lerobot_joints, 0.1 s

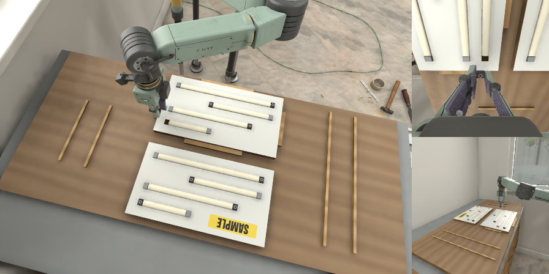R joints -60 102 80 110 74 95 33, 677 23 89, 0 -1 -100, 100 8 0, 16. Torso joints 590. Base. Camera 971 246 737, -36 -9 -93, -31 95 3
{"j1.pos": -60.0, "j2.pos": 102.5, "j3.pos": 79.6, "j4.pos": 110.3, "j5.pos": 74.4, "j6.pos": 94.9, "j7.pos": 33.2, "grip.pos": 14, "t1.pos": 590.2, "forward.pos": 0.0, "left.pos": 0.0, "turn_left.pos": 0.0}

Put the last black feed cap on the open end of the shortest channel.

{"j1.pos": -61.7, "j2.pos": 101.6, "j3.pos": 80.8, "j4.pos": 109.0, "j5.pos": 76.1, "j6.pos": 94.7, "j7.pos": 36.6, "grip.pos": 0, "t1.pos": 590.2, "forward.pos": 0.0, "left.pos": 0.2, "turn_left.pos": 0.0}
